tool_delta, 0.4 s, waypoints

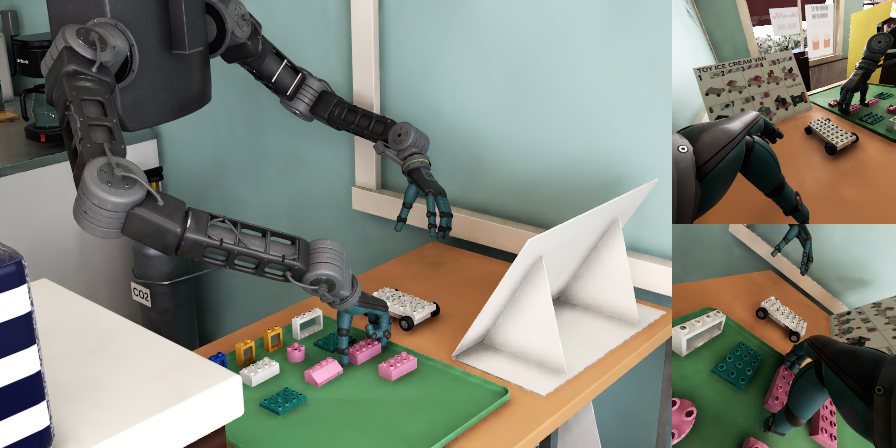R 21 756 1423, 0 100 0, 68 0 73, 76, tips 15 1 124, 24 92 125, 6 93 125, -10 40 66. L 150 668 1787, -24 90 -37, -60 16 78, 96, tips 15 12 123, 21 -106 124, 4 -106 125, -13 -107 122. Base. Camera 776, -1 34 94, 100 3 0

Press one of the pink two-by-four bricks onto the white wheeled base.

R500500500500500500490t500505500i500495500m500495500r500500499 L500500500500501500500 B500500500
